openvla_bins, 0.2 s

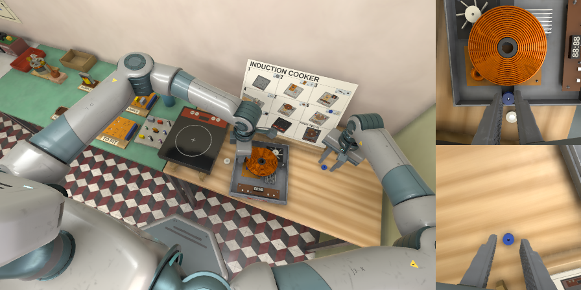R 420 73 844, 3 49 87, -70 -61 37, 38. L 89 44 850, 3 48 88, -5 88 -48, 19. Base. Camera 828, -3 -48 -87

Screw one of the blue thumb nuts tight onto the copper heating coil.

128 128 128 128 128 128 76 128 128 128 128 127 127 68 128 128 128
